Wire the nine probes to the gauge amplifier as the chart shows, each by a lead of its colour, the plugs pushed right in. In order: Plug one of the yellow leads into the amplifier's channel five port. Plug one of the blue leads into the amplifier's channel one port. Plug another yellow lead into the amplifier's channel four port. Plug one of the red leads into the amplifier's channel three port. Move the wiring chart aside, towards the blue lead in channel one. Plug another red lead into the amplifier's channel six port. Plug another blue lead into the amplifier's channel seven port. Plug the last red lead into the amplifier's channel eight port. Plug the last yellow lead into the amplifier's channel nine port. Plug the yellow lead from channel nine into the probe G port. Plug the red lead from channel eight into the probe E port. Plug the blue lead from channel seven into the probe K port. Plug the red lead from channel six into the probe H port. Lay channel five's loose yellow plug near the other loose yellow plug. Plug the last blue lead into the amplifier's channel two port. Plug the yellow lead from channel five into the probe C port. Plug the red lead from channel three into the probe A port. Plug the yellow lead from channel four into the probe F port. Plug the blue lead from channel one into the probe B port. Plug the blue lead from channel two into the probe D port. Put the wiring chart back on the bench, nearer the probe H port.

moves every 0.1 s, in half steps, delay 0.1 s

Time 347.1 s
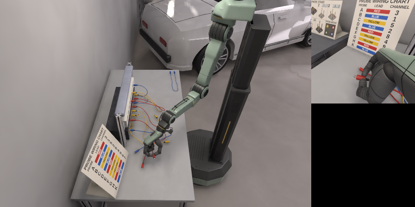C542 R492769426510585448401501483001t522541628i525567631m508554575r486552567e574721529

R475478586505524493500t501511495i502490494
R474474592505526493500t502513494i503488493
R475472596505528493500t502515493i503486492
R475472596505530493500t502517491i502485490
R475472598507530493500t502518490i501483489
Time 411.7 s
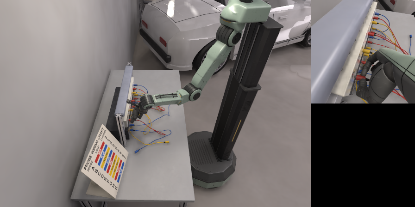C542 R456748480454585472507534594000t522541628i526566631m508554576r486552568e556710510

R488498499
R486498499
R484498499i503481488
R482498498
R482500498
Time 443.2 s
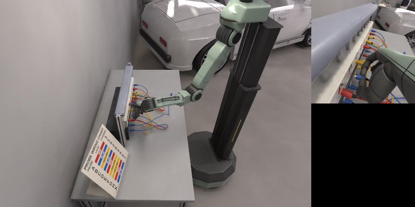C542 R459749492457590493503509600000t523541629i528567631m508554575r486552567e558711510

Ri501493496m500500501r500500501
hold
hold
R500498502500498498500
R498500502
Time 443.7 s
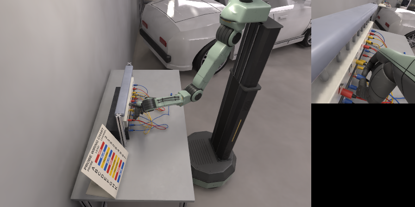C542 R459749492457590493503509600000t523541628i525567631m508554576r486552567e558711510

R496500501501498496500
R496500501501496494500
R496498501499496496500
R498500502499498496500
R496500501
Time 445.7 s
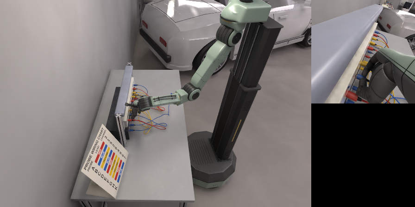C542 R455748493462592493501508600000t522542628i524567631m508554576r486552567e554708509

R484498500
R482498500
R482498500
R486500499
hold
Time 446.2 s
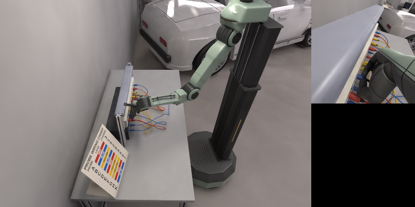C542 R454748493463592493501508600000t522542628i524567631m508554576r486552567e552707509

R496500501
R502500500
R504500501
hold
hold
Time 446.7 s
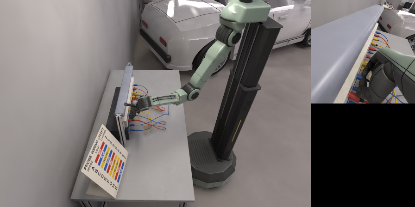C542 R454748493462592492500508600000t522542628i524567631m508554576r486552567e553708509

R502500500t502510496i502490495
R502500498t499500500i500499500
Rt500499500i500501500
R502500498
R510494500t500499499i500501499
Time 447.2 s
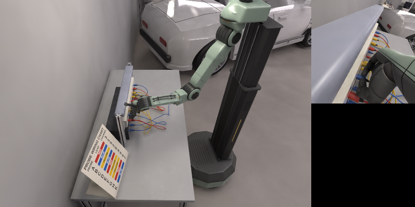C542 R454748493462592492500508600002t523540629i524568632m508554576r486552567e553708509

R520486502t500499500i500501500
R530476515500502502500t499495500i499505500m500500501r500500501
R536470532501506504500t500499500i500504499m500499506r500498505
R534470561501512504500t500497500i500505499m500499507r500499506
R527476584501516506500t500495500i499506499m500500507r500499506
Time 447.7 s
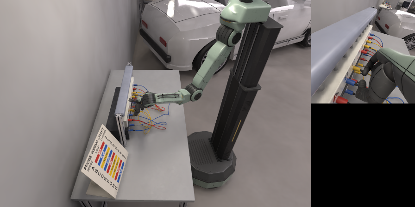C542 R462742498460591494503508600006t522538629i524572631m508553579r486551570e558711511

R524482595500518508500t500495500i499506500m500500507r500499506
R526486598502520509500t500498500m500499506r500498505
R529490599503522507500r500498504
R534496598503522507500t500501500m500500502
R539500595503522507500
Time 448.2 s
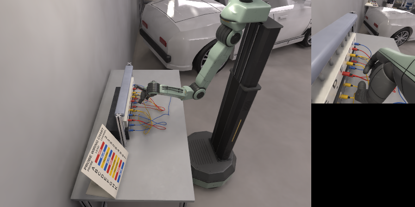C542 R469738525453588502521509597013t522534628i523579631m508552589r486548579e566718522

R543504591503522505500r500500501
R548508588503522505500
R552512587502522502500
R558518582502524502500
R561522577502524502500
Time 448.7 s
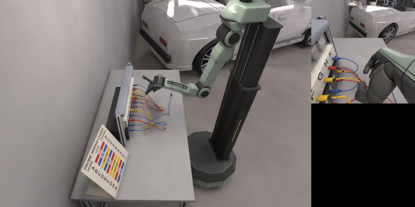C542 R482740550451586512540510591013t522534628i523579631m508553589r486548580e578723532

R566526574502522500500
R568528570502524498500
R571530567500524498500
R572530565500524498500
R575530561501526496500
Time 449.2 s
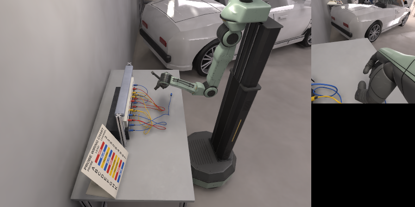C542 R502747571454586523559510580013t522534628i523579631m508553589r486548580e592725537

R575530559501526496500
R575530558501526496500
R578528556501526496500
R578526556501526496500
R580524556501528494500
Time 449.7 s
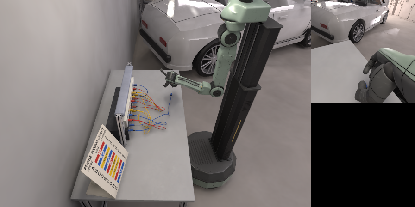C542 R524756588463587532577508564013t522534628i523579631m508553589r486548580e605726538

R582522555499530494500
R583522553499530494500
R583522551502530492500
R583522549502530492500
R586524546500532492500
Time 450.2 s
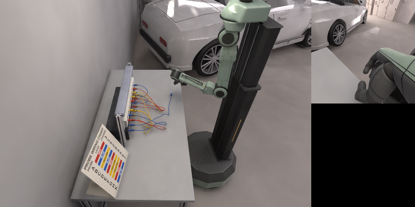C542 R547762603478589540591505540013t522534628i523579631m508553589r486548580e612726535

R588526540500534492500
R586530535501534494500
R587534531503536495500
R585546523503540495500
R579556513505542495500
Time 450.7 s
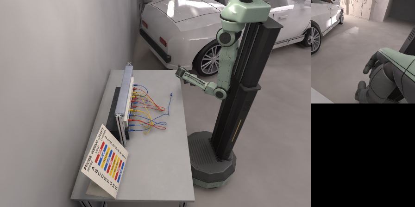C542 R573771614496590544600500508013t522534628i523579631m508553589r486548580e614725531

R569570503509544496500
R557580494511544498500
R543580491511536498500
R532572493509528498500
R520552500506516499500
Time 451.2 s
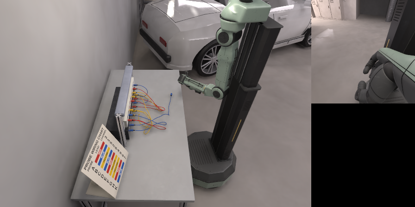C542 R590791614515586549596499471013t522534628i523579631m508553589r486548580e611726532

R508530508
R503514507
hold
hold
hold
R500498500
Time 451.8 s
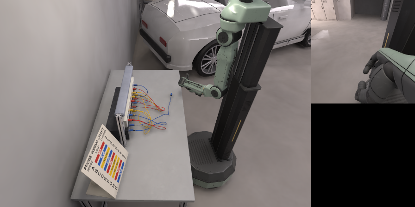C542 R592797615518585550594500467013t522534628i523579631m508553589r486548580e608726533

R500490500e500492500
R500476500e500476500
R500462500e500464500
R500452500e500460498
R500452500e500460498
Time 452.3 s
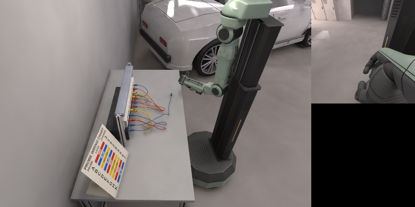C542 R592790615518585550594500467013t522534628i523579631m508553589r486548580e609721533

R500458500e500460500
R500462500e500460502
R500460500e500460502
R500460500e500460500
R500466500e498460502
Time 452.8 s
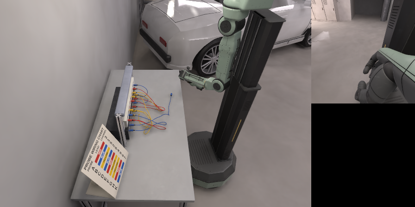C542 R592778615518585550594500467013t522534628i523579631m508553589r486548580e609710533

R500478500e497464503
hold
hold
hold
hold
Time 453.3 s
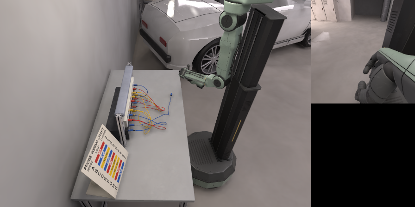C542 R592775615518585550594500467013t522534628i523579631m508553589r486548580e608703534

hold
R500498500 B501500501
B505500508
B513500520
B521501533
B527501545
